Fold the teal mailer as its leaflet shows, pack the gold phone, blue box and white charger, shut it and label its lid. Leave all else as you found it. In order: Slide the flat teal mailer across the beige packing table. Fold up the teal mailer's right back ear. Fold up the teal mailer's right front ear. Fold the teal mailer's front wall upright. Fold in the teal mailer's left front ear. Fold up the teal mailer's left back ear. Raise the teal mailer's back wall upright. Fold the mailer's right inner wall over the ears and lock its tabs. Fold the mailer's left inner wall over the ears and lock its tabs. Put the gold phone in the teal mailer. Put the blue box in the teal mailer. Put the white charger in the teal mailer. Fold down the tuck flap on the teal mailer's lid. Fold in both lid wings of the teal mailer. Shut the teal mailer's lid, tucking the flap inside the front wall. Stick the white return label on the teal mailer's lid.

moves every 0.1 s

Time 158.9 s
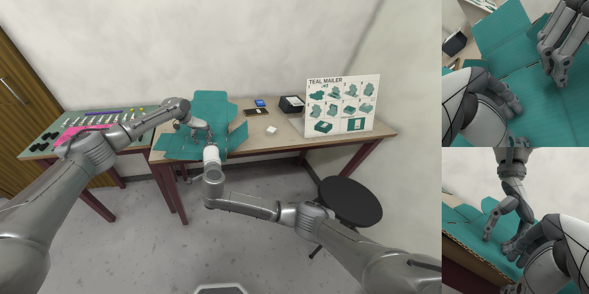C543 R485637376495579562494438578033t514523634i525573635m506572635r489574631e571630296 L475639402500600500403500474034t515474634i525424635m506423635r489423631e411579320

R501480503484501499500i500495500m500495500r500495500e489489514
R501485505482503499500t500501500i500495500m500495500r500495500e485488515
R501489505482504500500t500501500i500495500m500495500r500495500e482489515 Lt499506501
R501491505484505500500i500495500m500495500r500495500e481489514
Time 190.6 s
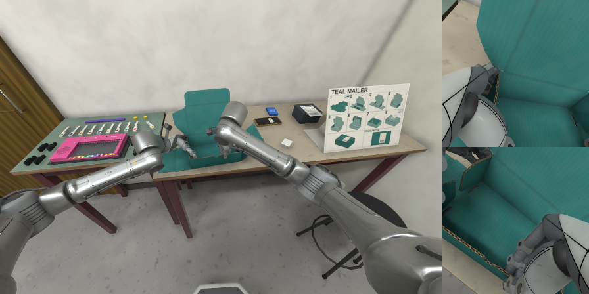C543 R502630370507596474477527593000t516534632i524547632m507549632r489548629e574609315 L470630380583555510531471409104t506539615i524356610m506357612r489357608e376602286

Rt495532486 L504507497509500503500
Rt495532486 L503504498505501501500
Rt495532486 Li502504503
Rt495532486 Li502504504
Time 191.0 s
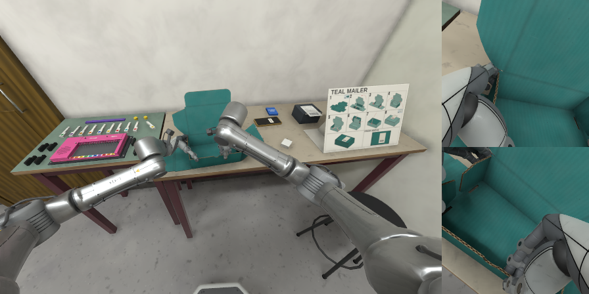C543 R502630370507596474477527593000t516533632i524547632m507549632r489548629e574609315 L471631380582556515532477408104t506540614i524356611m506357612r489357608e378607284

Rt496529489i497490495 Li502505504
R500503499t497514496i498496498m499499499
R500500499t500499500i501500500m500501500
R501499499i501501500r500501500
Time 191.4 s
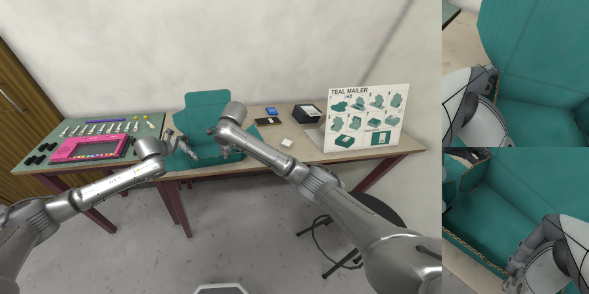C543 R502630370507596474477527593000t516532633i523547632m506549632r489548629e574609315 L471631380582556515532477408104t506540614i524357611m506357612r489357608e378606284

R501497499
R501482498505499502500t500501499i500502500m500502500r500502500 Li502504503
R502464497512497504500t500500499i500502500m500503500r500503500
R508463496514492505500t500499499i501503500m501504500r500504500
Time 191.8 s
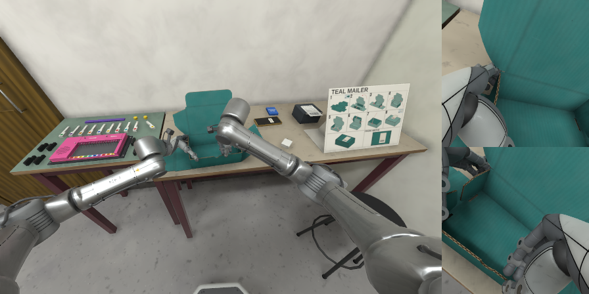C543 R503623369505598482474519595004t515530632i524549632m507551632r489550628e577608315 L471631380582556514532476408104t506540614i526359613m506357612r489357608e378606284

R515476496511487505500t500499500i501507501m501506501r500506501
R520489496507484505500t500501502i501512503m500510503r500510502 Li500502502
R522498497504482504500t500503502i500512503m499510503r500511502
R523501497503482503500i500508502m499508502r499509502 Lt500499501i500501501
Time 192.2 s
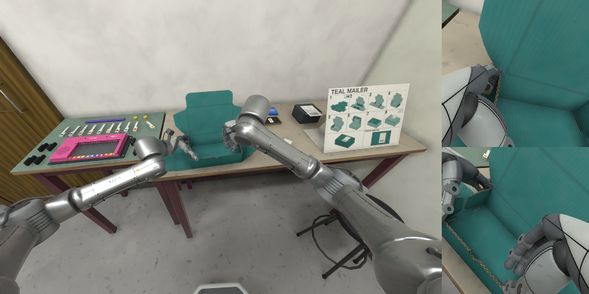C543 R509616368501600495452505588015t515530634i525561634m507562634r489561630e589608311 L471631380582556514532477408104t506540614i526359613m506357612r489357608e377606284

R523501496503482503500t500503501i500504501
R522500496503482504500t500503500 Li500501501
R522500497503482504500t501503500i500501500r500501500
R522500497502482503500i500501500
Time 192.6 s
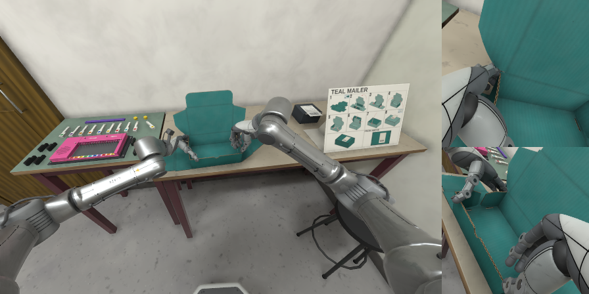C543 R519617367497600500430498571015t516534634i525565635m507566635r488566631e602607304 L471631380582556514532477408104t506540614i525358612m506357612r489357608e377606284

R522499497502482503500 Li500502501
R522500497503482504500t500501500
R522501497503482505500 Li500501500
R523503497504483506500
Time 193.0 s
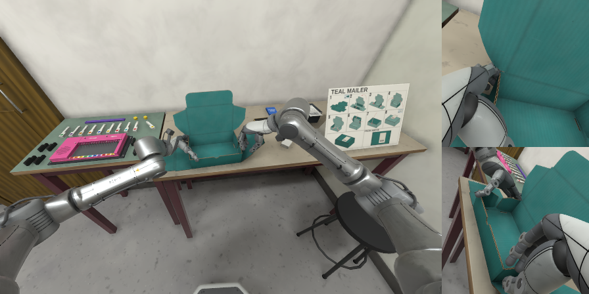C543 R528617366491600502413491549014t516535634i525565635m507566635r489566631e612605299 L471631380582556514531477408104t506540614i525358612m506357612r489357608e377606284

R524505497504484507500
R524508496504485510500 Li500501501
R524510496504487513500
R523514497504490515500
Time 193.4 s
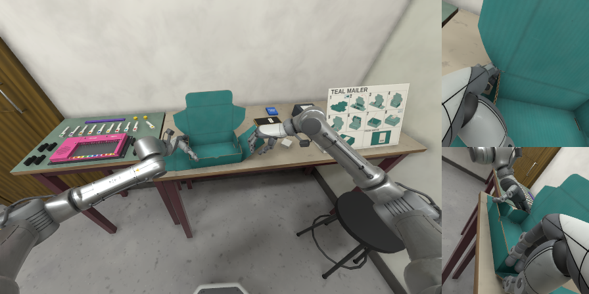C543 R537620365475597506407475528014t516536634i525565635m507566635r489566631e620606290 L471631380582556514531477408104t506540614i525358611m506357612r489357608e377606284

R521516497504492516500
R520517496504494517500
R519518496504495518500
R518519496503495518500
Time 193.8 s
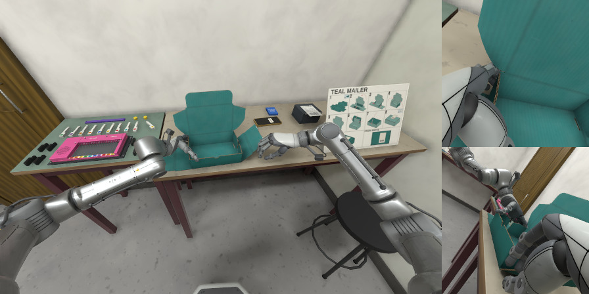C543 R545627364450586508415450516014t516536634i525565635m507566635r489566631e621615279 L471631380582556514531477408104t506540614i525358611m506357612r489357608e377606284

R518519496503495517500
R517518503503495517500
R514518512503495517500
R504514528502496512500
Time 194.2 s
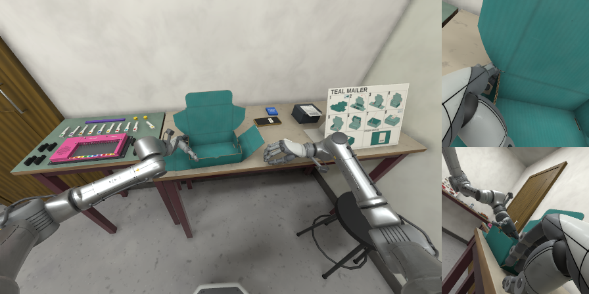C543 R552634366429570507431428508014t516536634i525566635m507566635r489566631e614622278 L471631380582556514531477408104t506540614i525357611m506357612r489357608e377606285

R492506544
R485501552
R484500553
R489499537
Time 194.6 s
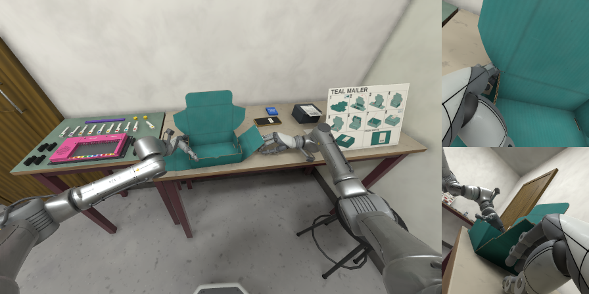C543 R547636386425566506435424506014t516536634i525566635m507566635r489566631e600615299 L471631380582556514531477408104t506540614i525358611m506357612r489357608e377606284

R495499515
hold
Li500502502
hold
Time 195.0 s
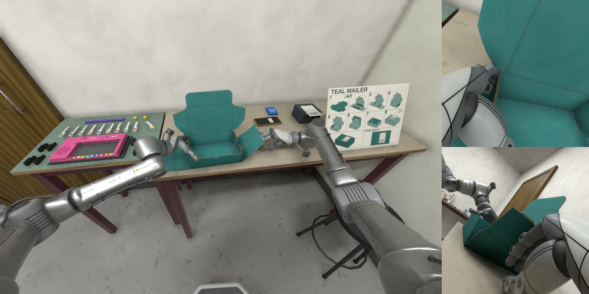C543 R546636390426567506434425506014t516536634i525566635m507566635r489566631e598612303 L471631380582556514531477408104t506540614i525357611m506357612r489357608e377606284

hold
R489495496500499500500t499497500i500503500m500503500r500504500
R478490493500497501500t499493500i500507500m500507500r500507500 Lt500498502
R475486494501494504500t498491500i500509500m500509500r500509500
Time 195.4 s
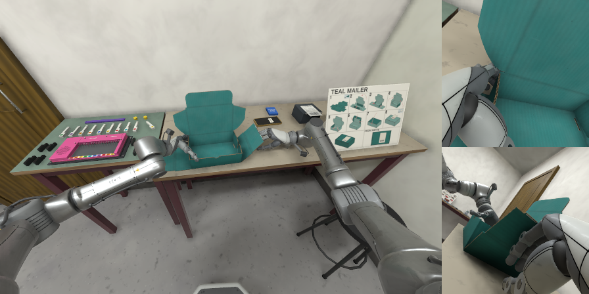C543 R541635388425566505434425505020t516532634i525569635m507569635r489570631e597614302 L471631380582556514531477408104t506540614i524358612m506357612r489357608e377606284

R476483498501492506500i500507500m500507500
R470481502500490507500 Li501502501
R466480502499488506500
R476486501499492503500m500502501
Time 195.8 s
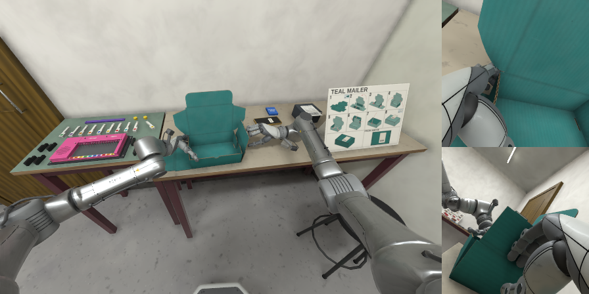C543 R529627388420559493441419495033t515526634i525575635m507575635r489576631e587609311 L471631380582556514531477408104t506540614i525358612m506357612r489357608e377606284

hold
L501503499i501501501
hold
R500499499m500499499
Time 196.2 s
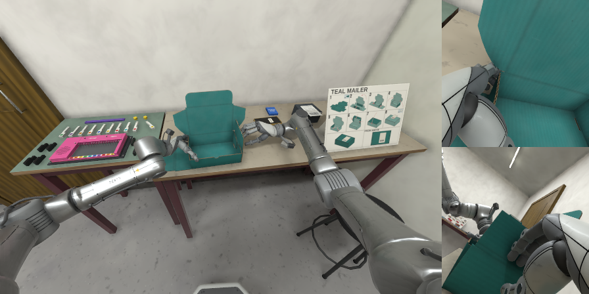C543 R527625388419559491442419494034t514526634i525575635m507576636r489576631e586608312 L471631380582556514531477408104t506540614i525358612m506357612r489357608e377606284

hold
R490497497501497498500t500497500i500504500m500503500r500503500 Li500501501
R475493493501493495500i500505500
R472493493502494490500i500507501e493492508
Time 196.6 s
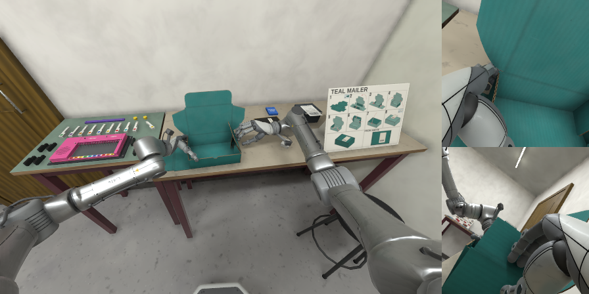C543 R521624387423563487438422490034t514523634i524572634m506574634r488579631e583607313 L470631380582556514532477408104t506540614i524356611m506357612r489357608e376606284

R480497495503497485500i501510502
R489501496503499482500i501508502m500505502 Li501503503
R494502498503500482500i500501500m500506502
R494504499503500482500i500497500
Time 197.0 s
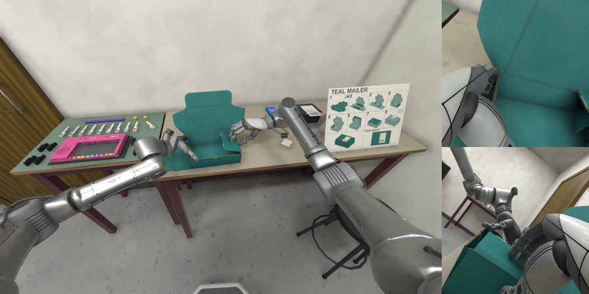C543 R518625386442580490421441486041t514523634i525581636m506579635r488579631e586604314 L471631380582556514531477408104t506540614i524356611m506357612r489357608e377606284

R495505500503500482500m500504501 Li502504503
R495506500503500483500m500502501 Li502505503
R494507501503500483500 Lm500501500
R496507501502500487500m500499501 Li502504503
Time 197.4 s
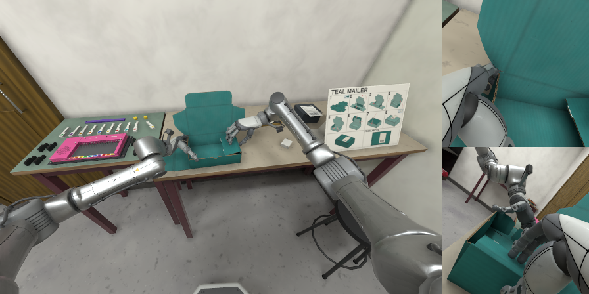C543 R516628387463593493409462484042t514523634i525579636m507582636r488579631e586601317 L471631380582556514531476408104t506540614i524358611m507357612r489357608e377606284

R499504500502500493500
Rm500498500
Ri499499499m500497500 Li502503503
hold
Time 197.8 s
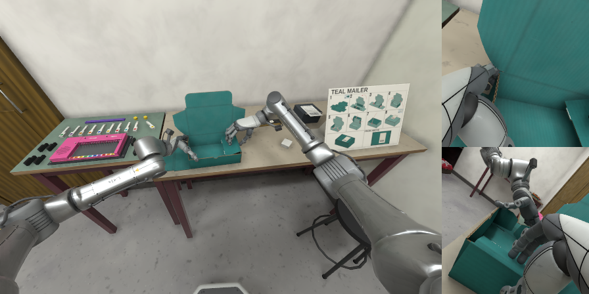C543 R516628387466594494408466483041t514523634i525579635m507581636r488579631e586600317 L471631380582556514532476408104t506540614i524358612m507357612r489357608e377606284

R500502499t500501500i499499500m500498499r500499500
R500505500501500494500t501505500i500501500r500495500
R499509500502500486500 Lt500497502
R499513500503500482500t501504500r500495500
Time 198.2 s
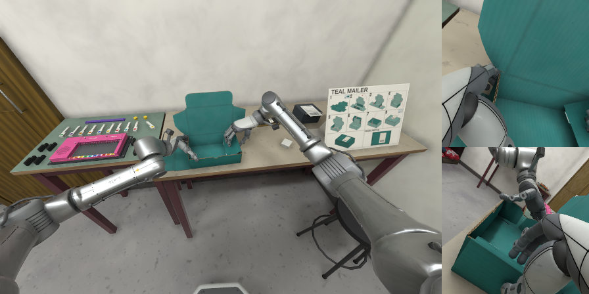C543 R516631388479598496404478483036t515527634i525580635m507580635r489575631e585599318 L471631380582556514532476408104t506540614i525358612m507357612r489357608e377606284

R500515500503500482500t501504500i500501500r500501500
R505514501r500501500 L501504499504500502500i502503502
R510511501500501499500t501503500
R508507500t500503500i500501500 L505499500498501500500
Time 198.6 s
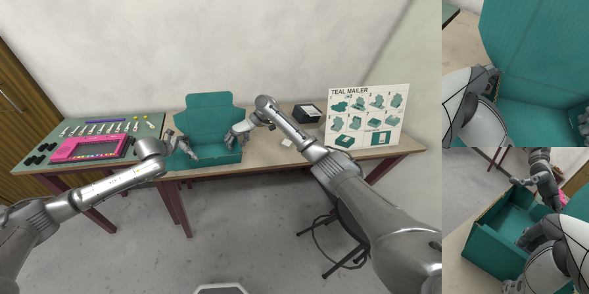C543 R518636388490599498402489483033t515531634i525581635m507580635r489578631e584598319 L471631380582556514532476408104t506539614i526359613m507358612r489357608e378606284

R504503500r500499500 L507494501491503497500
R501500500500500500500t500503500 L499495501494509498500i501500500
Rt501511497i500494499m500496499r500498500 L489497500500515500500t500502499i500499500
Rt502525491i499486498m500492498r500496499 L485499500502518500500
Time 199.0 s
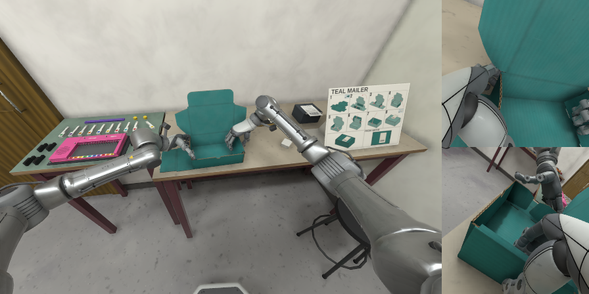C543 R519636388490599498402489483028t516534634i525578635m507579635r489577631e584598318 L469630379584554497517468407104t506538616i526359613m507358612r489357608e374596288

Rt504536483i498479495m499488496r500494499 L483498501501518500500t500502498i499499499
Rt503530486r500495499 L472493501501514501500t500501499e487457508
Rt501523490i499483495m500491498r500496499 L461489499500509501500i499501500
Rt500519492i499483495m500491498r500496499 L456486491
